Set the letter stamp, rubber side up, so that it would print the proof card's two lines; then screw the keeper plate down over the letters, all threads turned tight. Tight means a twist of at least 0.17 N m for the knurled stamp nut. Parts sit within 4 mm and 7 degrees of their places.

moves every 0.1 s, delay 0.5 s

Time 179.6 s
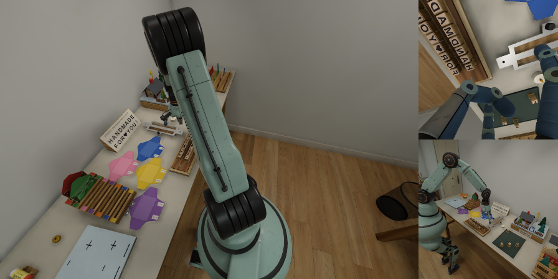C551 R459651401498600499447499585107t500526597i569540647m431540647e483533338 E427551

R490523508501484500500
R497519502t500500501
R500510500t500501502
Rt500500501
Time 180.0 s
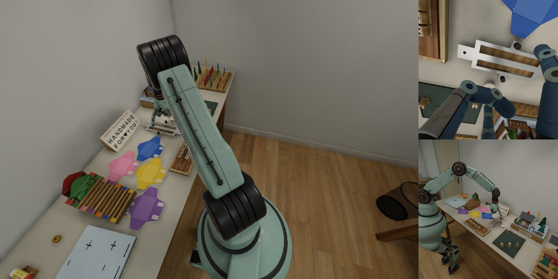C551 R442655412500600499409501541107t500526596i569540647m431540647e474547346 E427551

hold
Rt500499500
R500501500t500499498
R500507500
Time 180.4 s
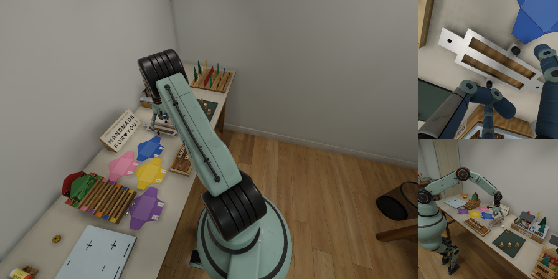C551 R439663414500600500404500528108t500526597i569540647m431540647e472553349 E427551

R501513500
R501515501500499500500
R501515501
R501515500t500501501
R500512500
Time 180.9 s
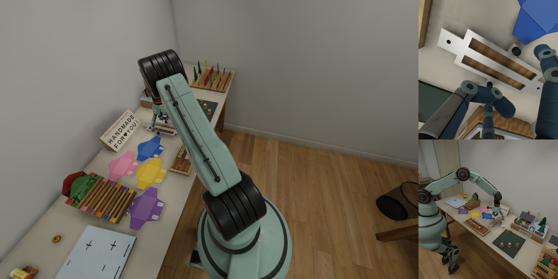C551 R439664414500600500404500528107t500525596i569540647m431540647e471554349 E427551

R500509500t500501502
R500507500
Rt500501502
Rt500501501
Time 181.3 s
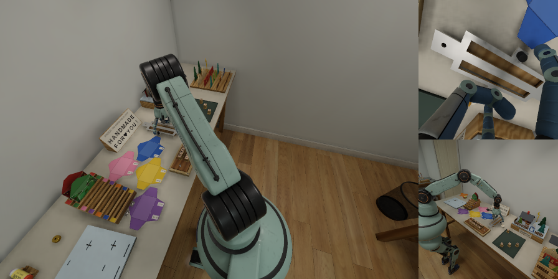C551 R440671415500600500404500528107t500525595i569540647m431540647e471557351 E427551

Rt500499498
Rt500499499
Rt500499499i501501498m500500499
Rt500499499i501500499
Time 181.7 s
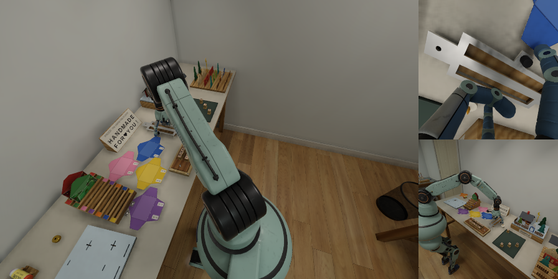C551 R440674415500600500404500528108t500526598i569540647m431540647e470559351 E427551

Rt500500499i500500499m501499500
Ri498499500m502499500
Rm503498500
Ri497498500
Rt500500501i497498500m503498500
Ri497498500m504498500
Rt500501501i496498500m504498500
Rt500501501i496498500m504498500
Ri496498500m505497500
Rt500499499i495497501m506497501
Ri493496501m508496501
